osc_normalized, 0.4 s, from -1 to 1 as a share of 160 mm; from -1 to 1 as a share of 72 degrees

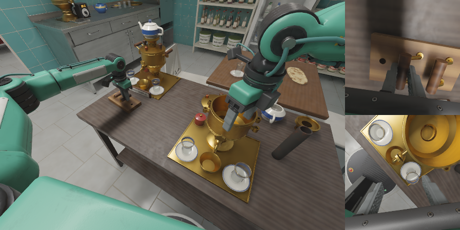R 418 -83 1000, 1 1 -100, 72 -69 0, 70. L 664 445 775, 0 0 -100, 39 92 0, 19. Base. Head 15 46. Camera 133 23 1277, 67 18 -72, 26 -96 0

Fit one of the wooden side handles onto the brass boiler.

[-0.021, -0.064, 0.005, -0.002, 0.001, -0.021, -0.28, 0.002, 0.001, 0.073, 0.000, 0.000, 0.000, 0.86, 0.000, 0.000, 0.000, 0.000, 0.000]
